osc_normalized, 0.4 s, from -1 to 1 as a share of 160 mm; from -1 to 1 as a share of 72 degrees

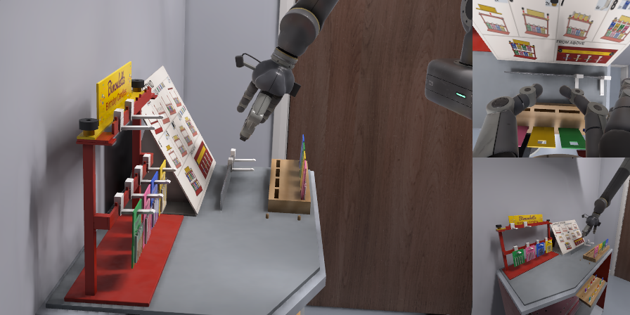R 448 -406 165, 40 -10 -91, -23 -97 0, 32, tips 0 -29 176, 30 125 157, 0 26 178, -30 125 157. Base. Camera 775 1270 564, -17 -95 -27, -99 17 4

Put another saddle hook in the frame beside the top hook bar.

[-0.036, -0.419, -0.351, 0.004, -0.005, -0.004, 0.58, 0.000, 0.000, 0.000, 0.000, 0.000, 0.000, 0.000, 0.000, 0.000, 0.000, 0.000, 0.000, 0.000, 0.000, 0.000]
